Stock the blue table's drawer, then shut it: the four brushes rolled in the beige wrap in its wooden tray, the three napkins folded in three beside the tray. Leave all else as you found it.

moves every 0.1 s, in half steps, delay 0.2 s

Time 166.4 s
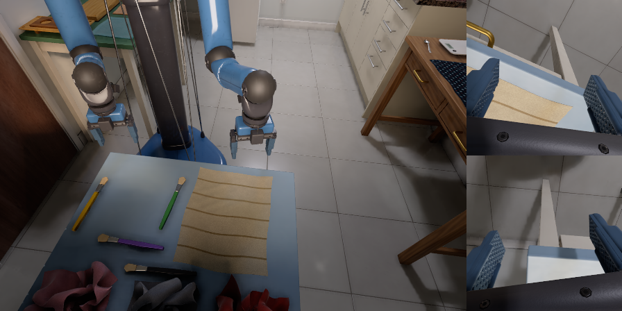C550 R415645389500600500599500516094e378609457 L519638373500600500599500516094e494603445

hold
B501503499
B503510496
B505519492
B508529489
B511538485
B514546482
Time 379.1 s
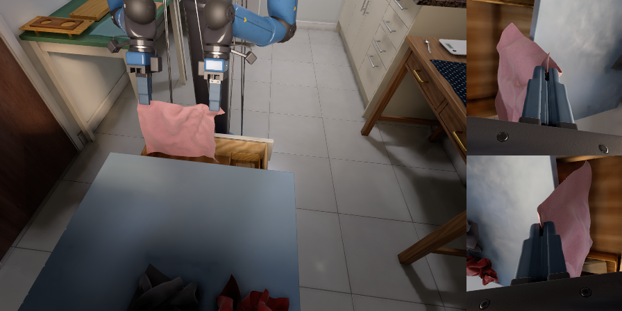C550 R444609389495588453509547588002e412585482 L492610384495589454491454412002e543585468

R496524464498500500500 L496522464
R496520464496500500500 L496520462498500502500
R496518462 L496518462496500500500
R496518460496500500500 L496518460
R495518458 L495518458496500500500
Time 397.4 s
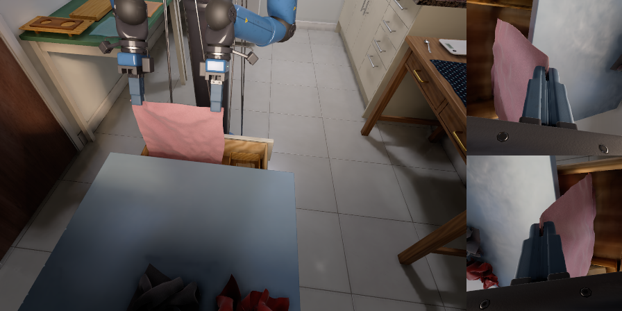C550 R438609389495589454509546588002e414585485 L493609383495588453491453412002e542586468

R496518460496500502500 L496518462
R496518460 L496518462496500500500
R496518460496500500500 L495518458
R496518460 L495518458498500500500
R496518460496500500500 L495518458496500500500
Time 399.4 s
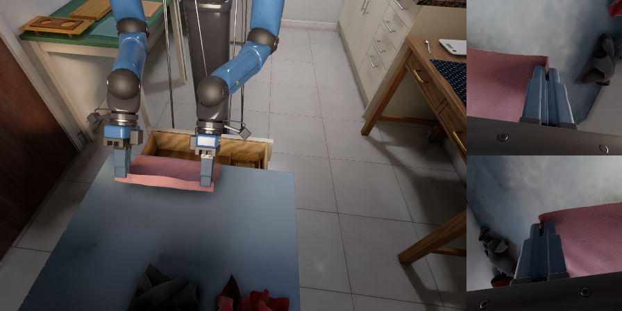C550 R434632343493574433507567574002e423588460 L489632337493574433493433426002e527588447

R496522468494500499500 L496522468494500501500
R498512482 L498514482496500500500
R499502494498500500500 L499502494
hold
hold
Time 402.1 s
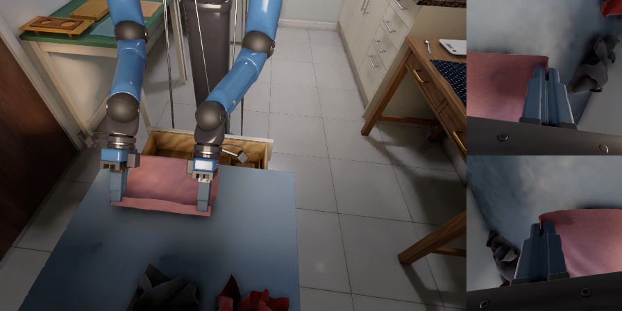C550 R433638331492569428507572569002e424587452 L487638325492570429493428431002e524587440

R503502532 L502502532492500501500
R504500534494500501500 L504500536494500501500
R504500536 L504498534494500501500
R504500536496500500500 L504500536494500501500
R504500536494500501500 L504502538496500500500
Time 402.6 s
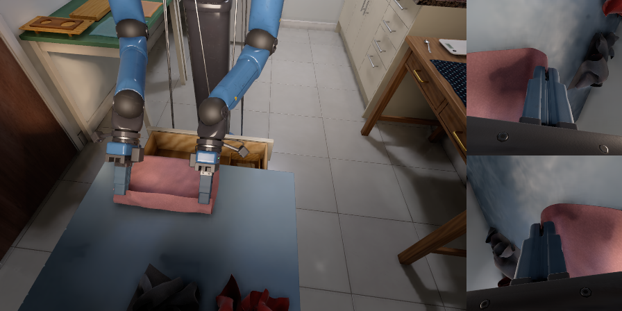C550 R433639338492566425507576565002e423588461 L488639333492565425493424435002e528588449

R504504538494500501500 L504502538496500500500
R504504538496500500500 L504504538496500500500
R504504536496500500500 L504506536496500500500
R504506534 L504506534
R504508532 L503508530
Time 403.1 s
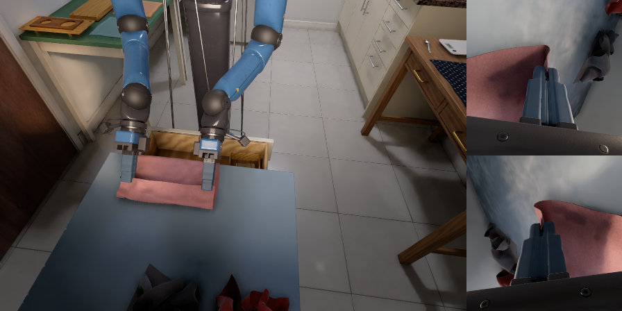C550 R434640349492562422506578562002e420588471 L489640343491562422493422438002e533588458

R503508528 L503510528
R503508524 L501508524
R502504514 L500502514
L500500504
hold
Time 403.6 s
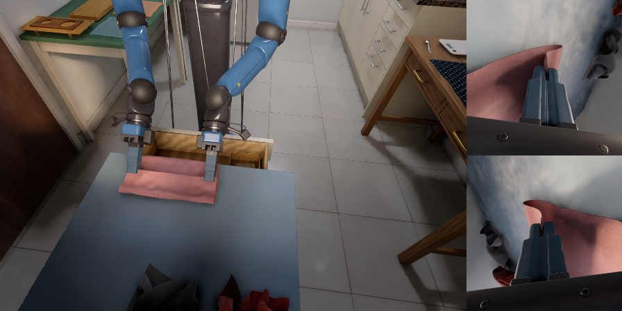C550 R435642356492562422506579561002e418587477 L490642351491562422493421439002e536587463

hold
hold
R500502504 L502500504498500500500
R501502508498500500500 L503502508
R501502510496498500500 L501502510498500500500
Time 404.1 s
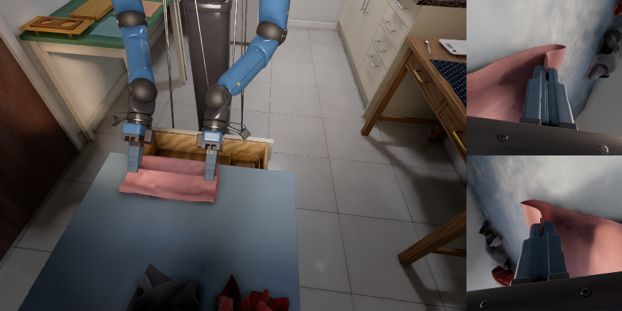C550 R435642356492562422506579561002e418587477 L490642351491561422493421439002e537587463

R501500508496498500516 L501502508498498500516
R499500506498500500500 L500500504
L500500502
hold
hold
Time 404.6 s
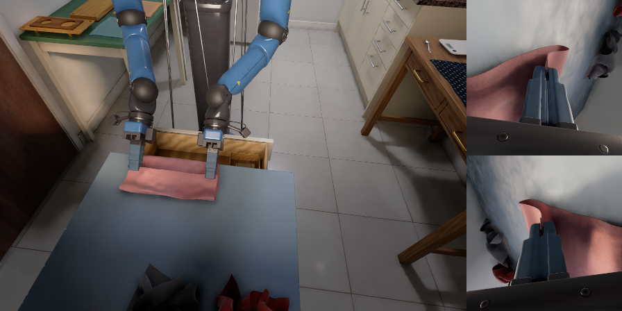C550 R435642359492560420506580560011e417587479 L490642353492560421494420440002e538587464

hold
hold
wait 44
L500498500
hold
hold
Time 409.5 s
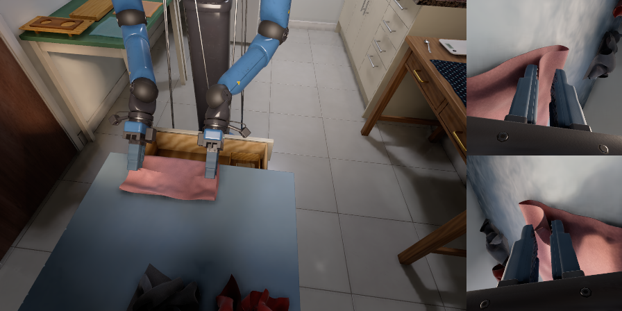C550 R435642359492560420506580560018e417587479 L490642353492560421494420440018e538587464

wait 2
R500488514498500500504 L504490514496500498504
R499480526 L505480528
R500476532496500500500 L506478534496502500500
R502478536494502501518 L506478534494502501518
R502480540494500501500 L506482540494500501500
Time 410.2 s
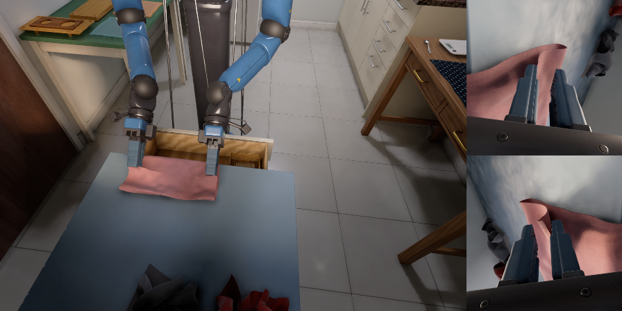C550 R435640362492559420506581559018e415585484 L491639356492559419493419442018e541586468

R503484544494500501500 L505484544494500501500
R505488546494500501500 L505488546492500501500
R505492548492500501508 L505492548492500501508
R505500548 L505500548494500501500
R505508546496500498500 L505508546496500500500
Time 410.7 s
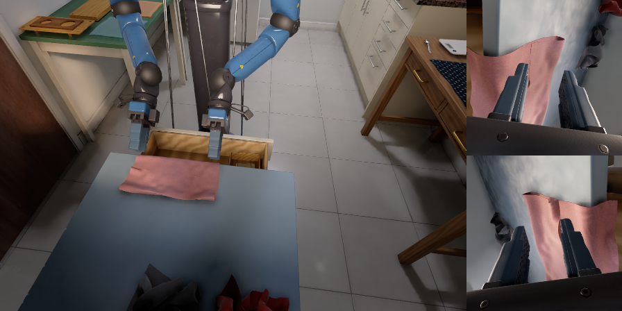C550 R436635374491554417505584554043e407581493 L493635368491553416494415447042e552582474

R505514542494500501500 L505514542496500500500
R504518538 L504520538496500500500
R503524530498500500500 L503524530
R502528522 L502526522
R502530518 L502530518500500500500
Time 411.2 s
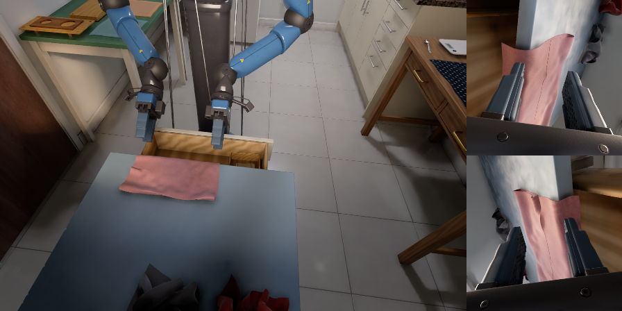C550 R437639386491550414505586550044e397579495 L494639381491550414494413451044e561580472

R502528514 L502530514
R501518506 L501518508
R500506502
hold
hold
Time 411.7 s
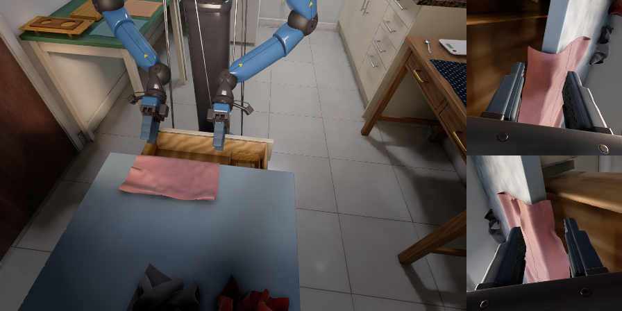C550 R438645389491550414505586550044e395579493 L494645384491549414494413451044e562580470

R497508494500500500504 L495510490500500500522
R497516488 L492518481
R496516484 L489520477
R496516484 L492522479502500502500
R498514482 L494518479
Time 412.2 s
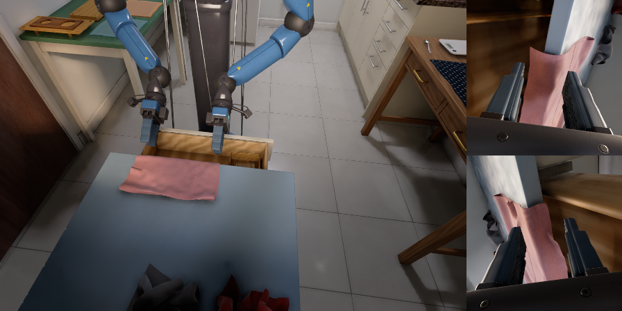C550 R437647387491550414505586550044e398580493 L493648380491549414494413451044e557582469

R498510478 L498514478500500500500
R497508476 L498512478
R497508476 L498510478
R497504474 L497506474
R497502474 L497504472
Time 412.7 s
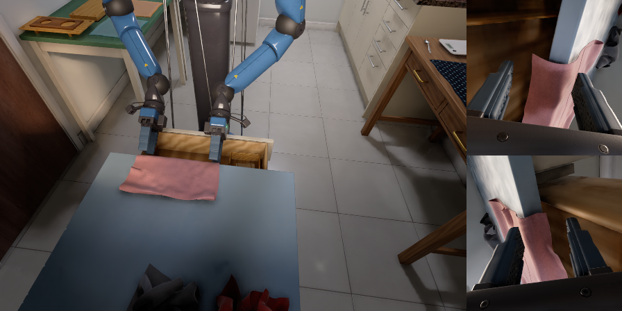C550 R436650381491550414505587550048e405582491 L492652374491550414495413450066e551584469

R497500474 L497502472
R497500476 L497502472
R498502486 L498500482
R500500496500500500494 L500498496500500500494
R500496502 L501496506
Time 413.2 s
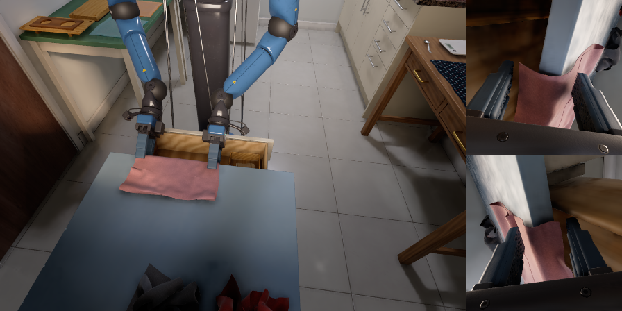C550 R436651375491550414505586550048e409584488 L491653367491550414495413450066e545585468

R501494506 L501494510
R501496506 L501492512
R500496504 L501494512500500500494
R500496504500500500494 L501496510
L501496510500500500494
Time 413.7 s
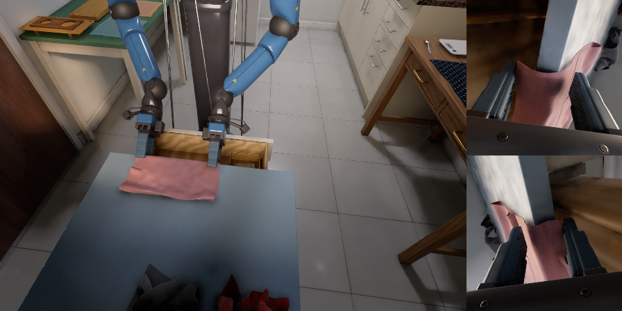C550 R436650376491550414505586550042e409583489 L491652370491550414495413450054e548585469

R500496504500500500494 L501496510
R501496506 L501494510500500500494
R501498506500500500497 L501494510
R500498504498500500494 L501494510500500500494
R500496504500500500494 L501494508
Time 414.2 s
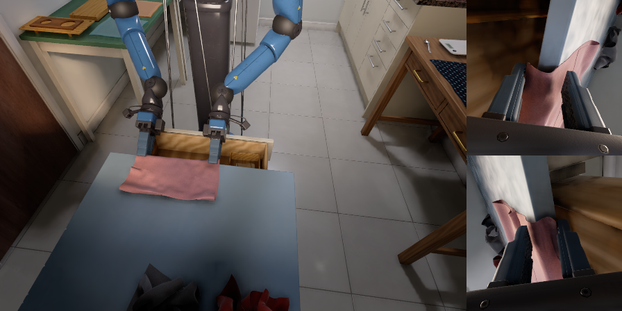C550 R436649377491550414505586550027e408583490 L491650372491550414495413450042e550584469

R501496506500500500494 L501494508500500500494
R500494504500500500495 L501492506
R500494504500500500494 L501492506500500500494
R500496504 L500494504
R500498502500500500497 L500496504500500500494
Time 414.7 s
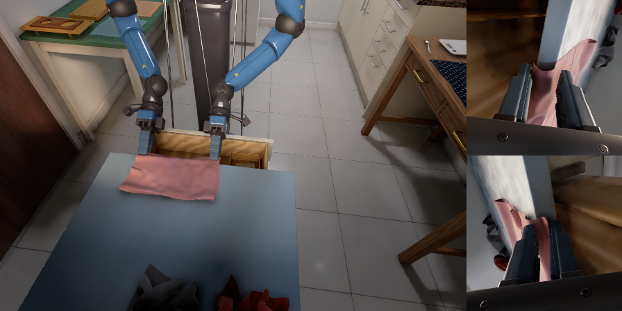C550 R436648378491550414505587550012e406582491 L492648374491550414495413450024e552583470

R500496502
R500496502500500500497 L500498502500500500494
L500498502
R500500502500500500497 L500500504500500500496
L500500502
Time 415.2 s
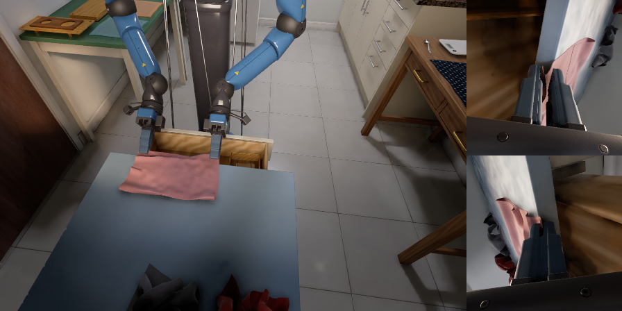C550 R436647379491550414505587550002e406582491 L492648375491550414495413450006e553583470

L500500500500500500497
R500502500500500500504
hold
hold
hold
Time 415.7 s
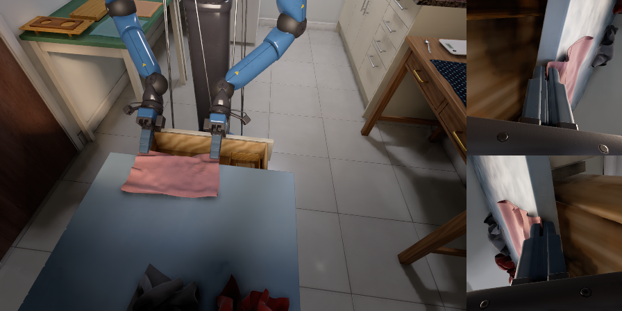C550 R436647379491550414505587550002e406582491 L492648375491550414495413450002e553583470

L500498500500500500504
hold
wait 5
R500486498508500499500 L502486498508500499500
R500472496516500498500 L502472496516500498500
R501468494518500498500 L501468494518500498500
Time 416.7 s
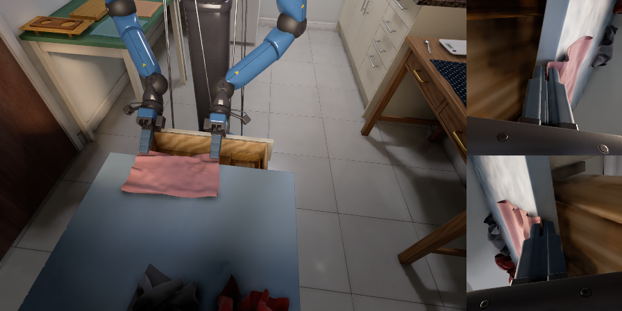C550 R436646379491552415505586552002e406582492 L492647375491552415495415448002e553583471

R503470490518500498500 L501468490518500498500
R502474486522500498500 L500472486520498498500
R498478484524500497500 L498476484522498498500
R498480482524500497500 L498480482524500497500
R498482480524500497500 L498480480526502497500
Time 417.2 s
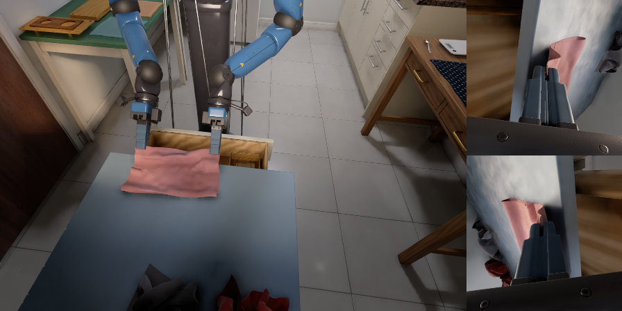C550 R436639376492567427507574567002e410583491 L492639372493567426494426433002e549583473

R500482478524500497500 L498482480524500497500
R500484478526500497500 L498484480524500495500
R498488478528500497500 L497488476528500495500
R497492476530500497500 L497492474530500497500
R497496472530500499500 L497494474530500497500
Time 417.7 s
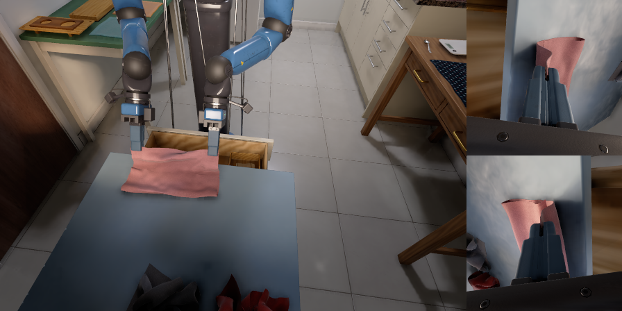C550 R436634370495583445509556583002e417586480 L491634366495583445491444417002e539586465

R497496472530500499500 L497494474530500497500
R497496474532500497500 L499496474532500497500
R497498474532500496500 L499498474532500496500
R497502474530500497500 L497502474530500497500
R495506474530500497500 L497506474530500497500
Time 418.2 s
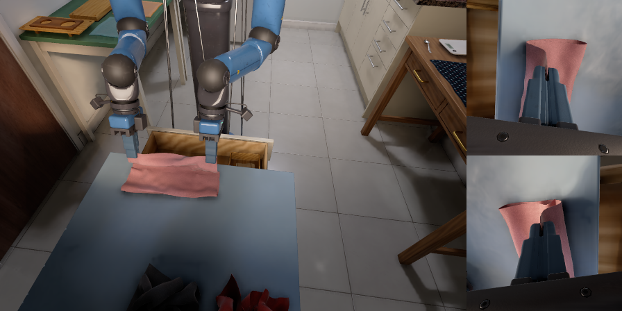C550 R435633363497596471510529595002e423588458 L491633359497596471490471405002e527588447

R497508474530500497500 L497510474530500497500
R497510474530500497500 L497510474530498497500
R497510476530500497500 L497510476530500497500
R498510478530500497500 L498510478530500497500
R498512482528500497500 L498512480528500497500
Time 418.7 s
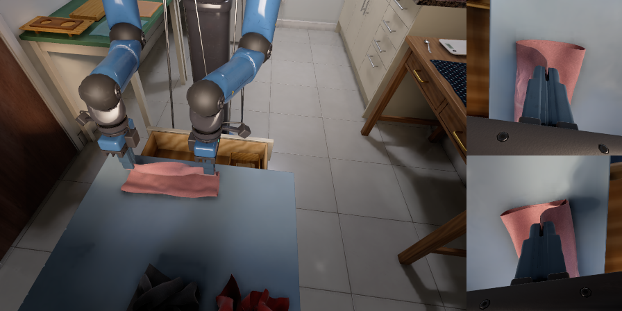C550 R434636356500600499510501599002e425584435 L490636352500600499489500401002e519584426

R498512484524500497500 L498514482524500497500
R498514486524500497500 L498516486522500498500
R498514486524500497500 L499516488524500497500
R498514486524500497500 L498516486524500497500
R498514486522500498500 L498514486522500498500
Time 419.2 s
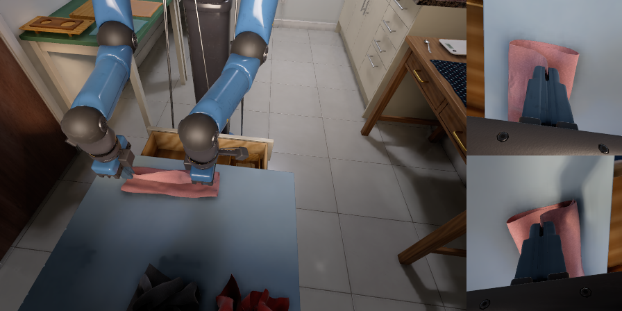C550 R434640351503597524510475596002e426575416 L489640348503597524490524404002e514576408

R499508492512500499500 L499508492514500498500
hold
hold
hold
hold
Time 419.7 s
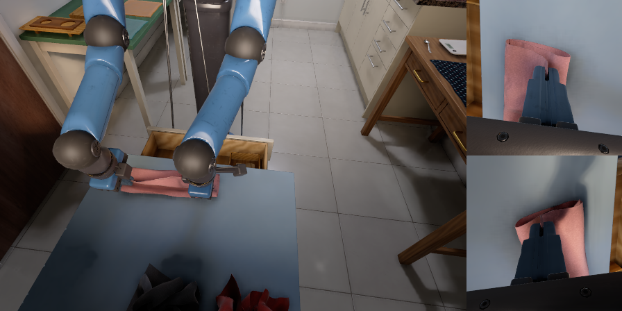C550 R434642349504594534510466594002e426569407 L489642345504594534490535407002e512570399

hold
hold
R500502498502500502510 L502502498500500500510
R500504498502500502524 L502502498498498502524
R499500494 L501500494
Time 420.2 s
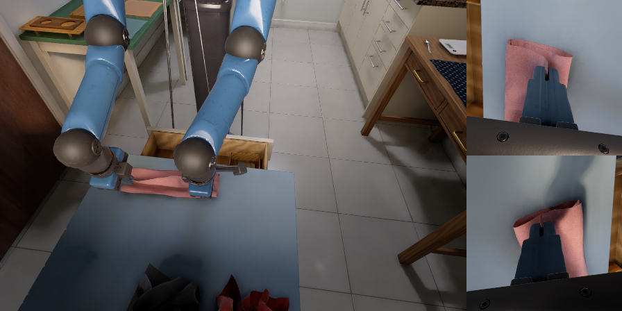C550 R434642349504594534510465593002e426569407 L489642345504594534490534407002e512570399

R499496490 L501498492500500500500
R499496488 L499496490
R499498490500500500504 L499496488500500500504
R499498492 L499496490
R499496494 L499496494
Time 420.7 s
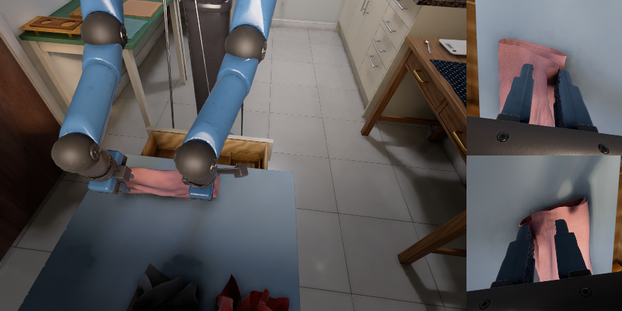C550 R433642347504594535510465593030e426566404 L489642343503594534490534406030e512568397

R500496496 L500496496
R500494496498500500510 L500494496500500500510
R499486492494500501500 L499486492496500500500
R499478490492500501500 L499478488492500501500
R499474488492500501500 L499474488490500501500
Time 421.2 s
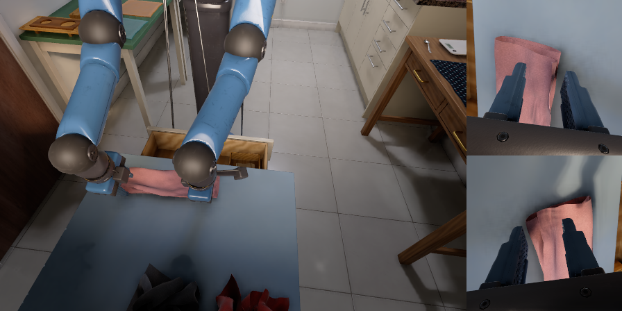C550 R433639345503595532510468594040e426566403 L489639341503595532490532406040e511567396

R499476488492500501500 L499476490492500501500
R499486494 L499486494
hold
hold
hold
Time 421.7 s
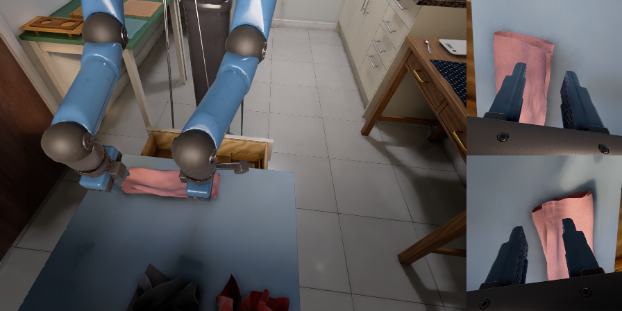C550 R433635343503596528510472595040e426567405 L489635339502596527490528404040e512569398

R502496504496514504505 L501498506496486496505
R503494508495528507500 L499496510493472495500
R503494510495534507500 L499494510493468493500
R503496510495534507500 L499494510493466493500
R505496508495532509500 L499496510493466493500
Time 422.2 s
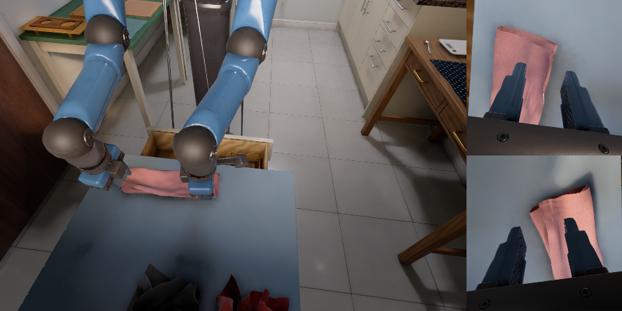C550 R433635344504597524528475593045e426570409 L489635340502597524507524403045e513571401

R505496508495532509500 L499498508495468494500
R503496508495534507500 L499496508495468494500
R503496510495534507500 L499496510493466493500
R503494510495532509500 L499494510493466493500
R503496510495532509500 L501496510493468493500
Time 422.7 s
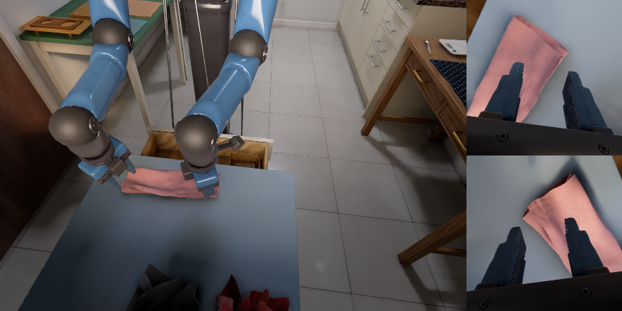C550 R434634346503598518557483580045e426574415 L488634342501598519539517410045e514575407

R503496508495534507500 L501496508493468493500
R503498508497534506500 L499498508493466495500
R503500508496532504500 L499500508494466497500
R505504508494532503500 L499502508496468498500
R505504508494534503500 L497504508496468498500
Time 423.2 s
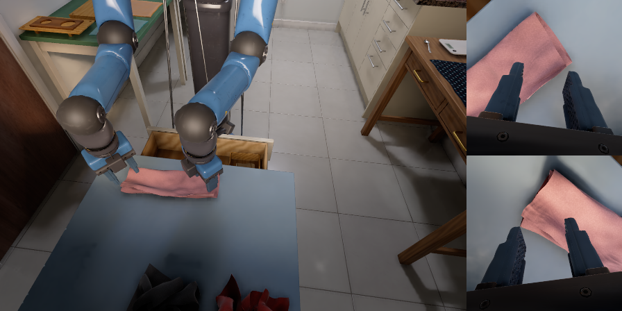C550 R435633348502599513580491559045e426577420 L488633345502599513567508426045e515578412

R503504508494534503500 L497504508494466499500
R503504508494534503500 L499506510494466499500
R505506508494534503500 L499506510494466499500
R505506508494534503500 L499504508494466499500
R503504506494532503500 L499506508494466499500
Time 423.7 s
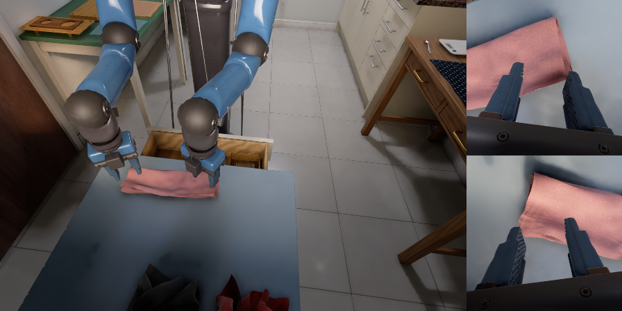C550 R436635350502600506596496527045e426580426 L488635348500600507589503454045e516581417

R503504506496532502500 L499506508494468497500
R503506508496534504500 L499506508496468496500
R503506508494534505500 L499504508494466499500
R503504508494532503500 L499504508494468499500
R502502504496520500500 L499502506498480500500
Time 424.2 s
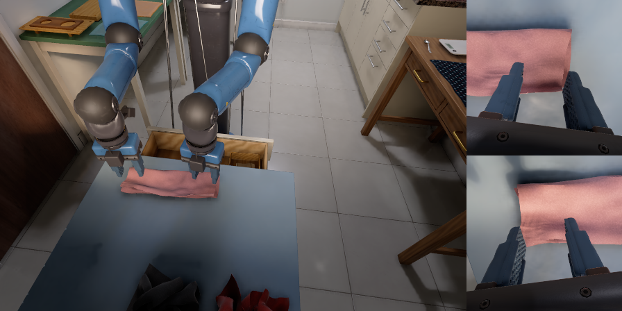C550 R437636352500600502600500498045e427582430 L487636349500600502598500481045e517583422

hold
L500500500500500500500
hold
R500502500 L500502500
R500512502 L500512500
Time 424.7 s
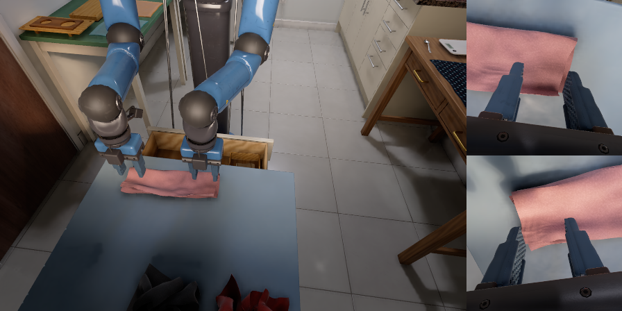C550 R437636352500600500599500489045e427582432 L487637350501600501599500490045e518583423

R500524500 L500524500
R500530498 L498530500
R500532498 L498532500498502500500
R500532498500498500500 L498530500
R500528498 L498528500
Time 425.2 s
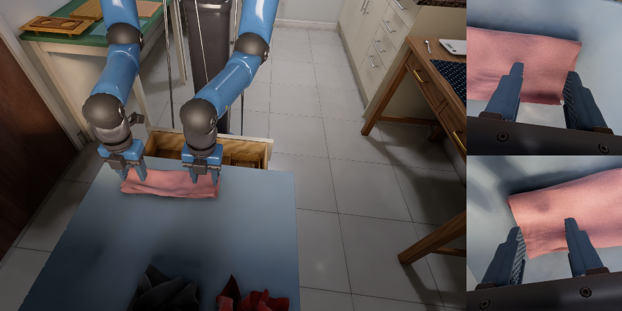C550 R437643352500600500599500489045e427582431 L487643350500600500599500489045e518583424

R500516500 L498516500
hold
hold
hold
hold
L500502500
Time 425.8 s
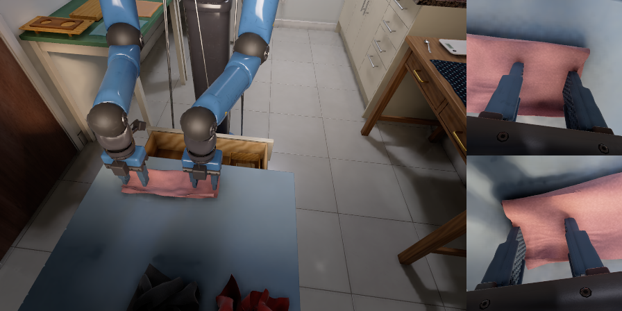C550 R437647352500600500600500490045e427582431 L487647350500600500599500489045e518583424

R500504500 L500504500
R500506500 L500506500
R500508500 L500508502
hold
L500506500
R500508500502500500494 L500506500500500500494
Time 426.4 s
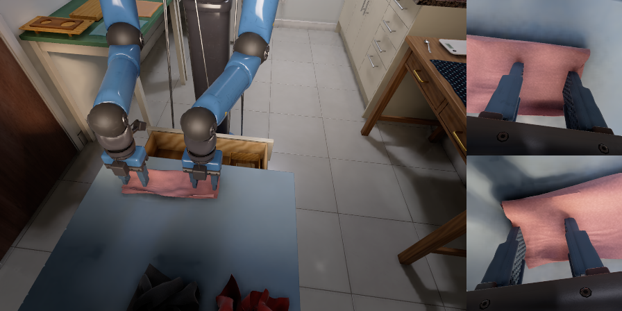C550 R437647352500600500600500490045e427582431 L487647350500600499599499489045e517583423

L500508500
hold
R500506500
hold
L502506502
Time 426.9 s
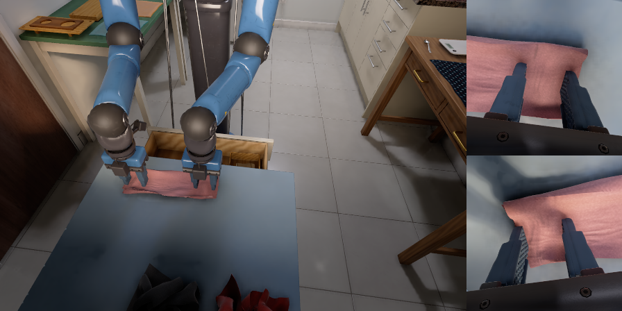C550 R437647352499600500600501490039e427582430 L487647350501600499599499489039e518583424

R502508500500500498494 L500506502502500502494
R504506500 L496506500
R504506502500500500495 L494506501500500500494
R506506499 L494508501
R506506499502500500494 L494506501500500500495
R508506499 L492506501
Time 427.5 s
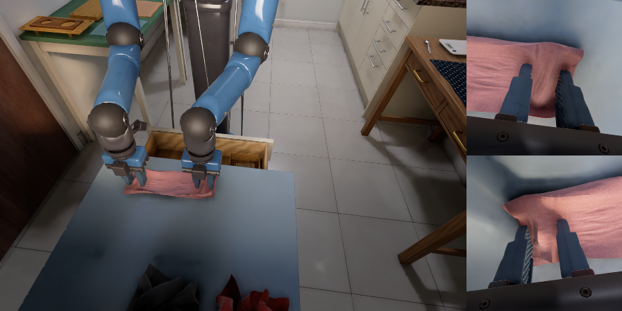C550 R438647352499600500600501490029e427582431 L486647350501600499599499489028e517583423

R506506499500500498495 L494508501502500502495
R506506501 L494508503
R506506501500500500495 L494506503500500500494
R506506499 L492506503
R506506499502500500495 L492506501500500500496
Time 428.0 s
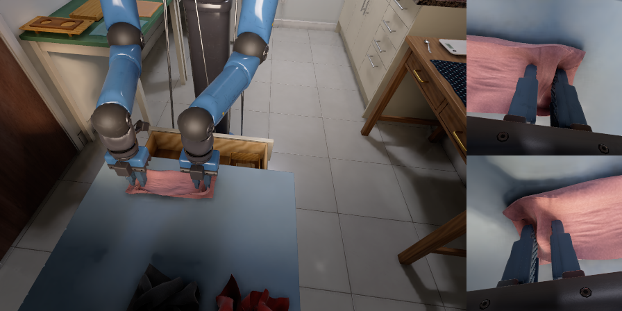C550 R440647352500600500600500490014e427582430 L485647350500600500599500489014e517583423

R506508499 L494508501
R506508499500500498497 L494508501500500502497
R508506499 L494506503
R508508501500500500497 L494506503502500500497
R506508501 L492508501
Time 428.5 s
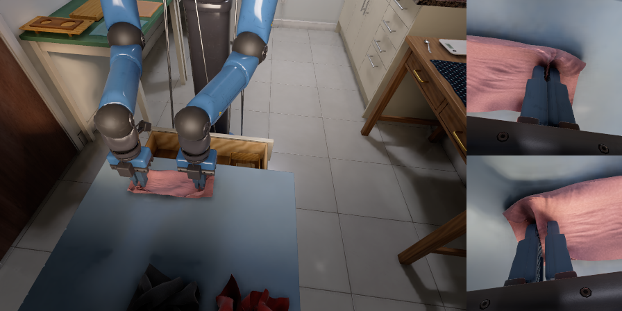C550 R441647351500600500599500490010e428582430 L483647350500600499599500489004e516583423

R506508501
L496506500
hold
R500510500 L498508502500500500504
hold
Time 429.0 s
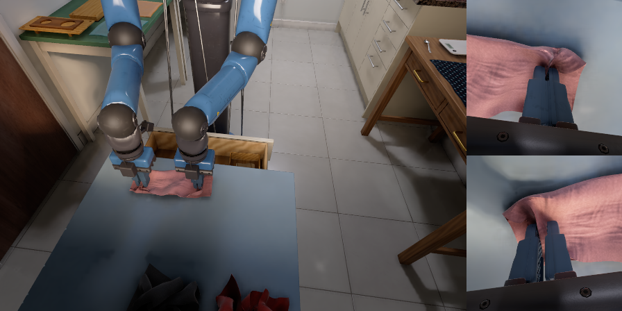C550 R442647351499600500600501490010e428581430 L482647351501600500599499489002e516582422

hold
L500508500
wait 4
R500500504502500498500 L500498502
R501490506 L500488504500500502500
R501482506 L500480504
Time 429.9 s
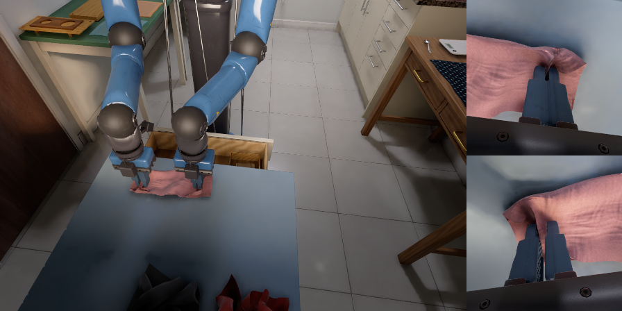C550 R442647352499600500600500490009e428582430 L482647351501600500599499489002e516582423

R501478508500500500497 L501476506
R501476508 L501476506500498500500
R501478508500502500500 L501478506
R500488504500502498504 L500488504
R500498502500500500504
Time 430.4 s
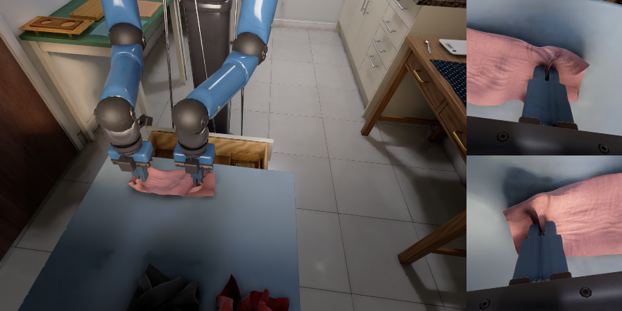C550 R443642353500600500599500490004e428582432 L482642352500600499599500490002e516583424

hold
R500500500
hold
hold
hold
